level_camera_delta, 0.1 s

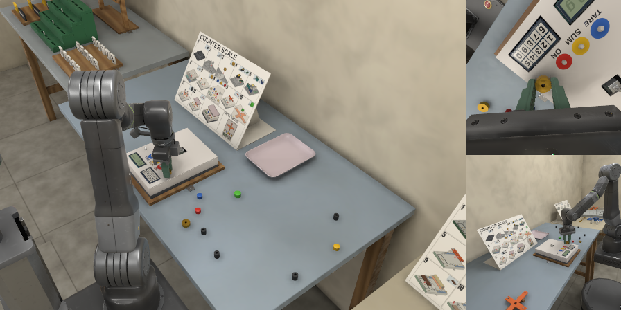R -222 976 1057, 0 100 0, 10 0 100, 24. Base. Camera 1050, -1 65 76, 100 1 0

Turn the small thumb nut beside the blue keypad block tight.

R500500500500558500476 B500500500
